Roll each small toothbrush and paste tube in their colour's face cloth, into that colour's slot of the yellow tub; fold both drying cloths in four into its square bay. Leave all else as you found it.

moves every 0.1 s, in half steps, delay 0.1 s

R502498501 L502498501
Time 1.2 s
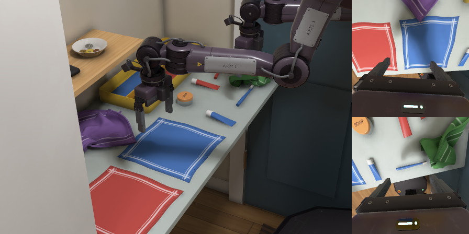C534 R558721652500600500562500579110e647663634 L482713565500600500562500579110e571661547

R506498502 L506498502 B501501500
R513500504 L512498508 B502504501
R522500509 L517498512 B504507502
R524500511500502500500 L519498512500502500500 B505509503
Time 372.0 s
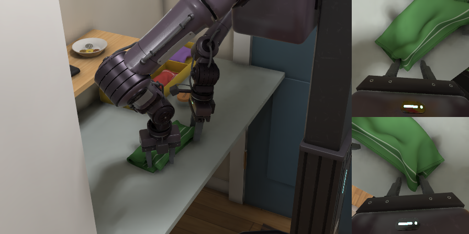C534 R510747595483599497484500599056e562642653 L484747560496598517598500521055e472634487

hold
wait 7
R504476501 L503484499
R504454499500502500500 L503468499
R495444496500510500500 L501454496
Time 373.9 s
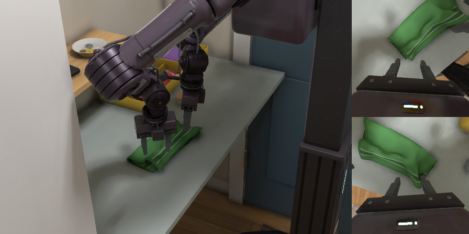C534 R504735592487599499505501600056e560643650 L482732556497598518598500519055e470625478

hold
hold
hold
R485498493501514498514e478504483 L488484484502502501500
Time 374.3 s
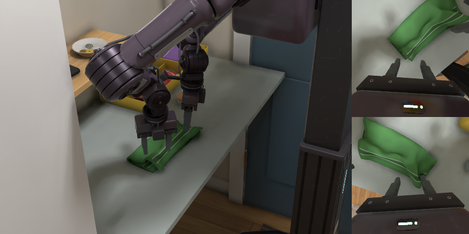C534 R504735592488599499505501600056e560643650 L482732556497598518598500519055e470625479

R468498488500528494500 L476472468504504501500
R461496484499532491500 L473468460506506502500
R464498482498532493500 L474468461506506500500
R464498482498532493500 L474468463504506499500
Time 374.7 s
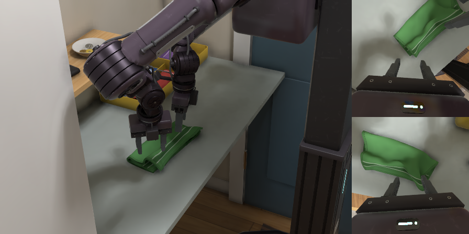C534 R497735590492600501525501597070e553646641 L477727549497598521599500516055e471618468

R465498483498532493500 L475468465504506501500
R469496486498530493500 L478470468504504501500
R473498487500526494500 L480474471504504501500
R476498489499520496500 L484478478
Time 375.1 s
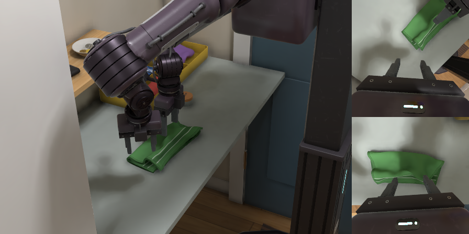C534 R489734586498600500547501588070e546647632 L471720541497597525599500512055e474610460

R483498493499514497500 L490484484502502501500
R494498498 L498492493
hold
L502498501
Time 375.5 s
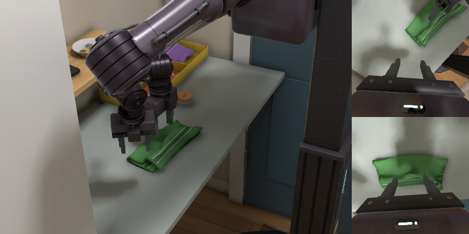C534 R486734584500600500555500584070e544647629 L469718538498596526599500510055e475608457

hold
R504498501500500500485 L502500501500500500503
R511498505501492504500 L508508507502498501500
R520498510501482509500 L517516514506498502500
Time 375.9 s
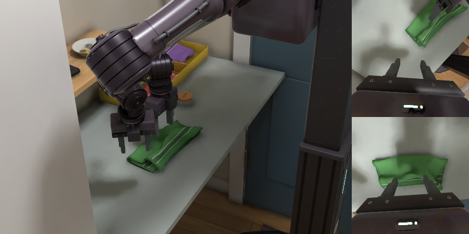C534 R486734585500600500554500584070e546647631 L469718539497596526599500511055e475609458

R529498515501476511500 L523522520508496502500
R534498519502470513500 L526526525508494502500
R536498519502468513500e530486551 L525530527510494501500
R536498519502468513500 L525530527510494501500
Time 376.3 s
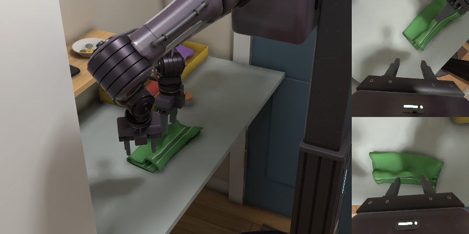C534 R492734588491600501535502593055e553646641 L473724543495595532599500514058e476613460

R536498518502468513500 L526530525510494503500
R536500518502468513500 L524530524510494503500e499524516
R536498518502468513500 L525528527512494502500e499524518
R536498518502468513500 L527528527512494502500
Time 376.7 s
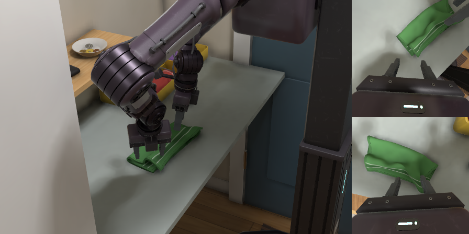C534 R500734592481598499511503599055e561641652 L478731549493592539598500519058e476619463

R536498518500468513500 L526530525510494503500
R536498518500468515500 L521532525508494502500
R535504515502468515500 L516534524508496502500
R531512514502468513500 L510536522508498502500
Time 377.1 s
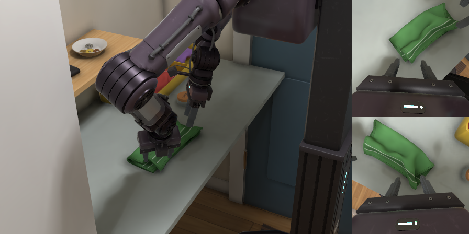C534 R507734596472596494486502599055e568635661 L483738555490589545597500523058e477627467

R519532508501472511500e505486512 L505536518506498502500
R505548504499478510500e490502497 L500534515504500501500
R498548499498484508500 L499526510504500501500
R499538497499490504500 L500516506
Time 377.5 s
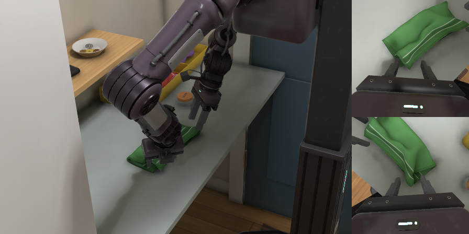C534 R510742598466593488467500594055e568634662 L483746559488587548597500524058e478632472

R501520496 L501508503
hold
hold
L502498501
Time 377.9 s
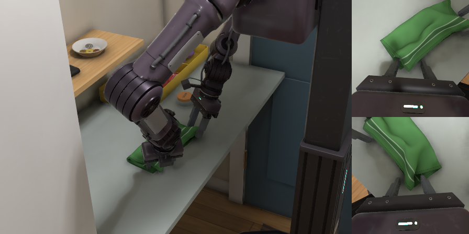C534 R510746597465593487464500593055e567635660 L483748559488587549597500524058e479633473

R500500500500500500496 L502498501500500500496
hold
R502498501
hold
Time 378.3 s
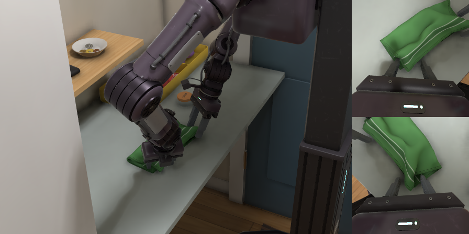C534 R510746597465593487464500593050e567635660 L483748559488587549597500524054e479633473

R502498501500500500496 L503500499500500500496
hold
R500500500500500500496 L502498501500500500496
hold
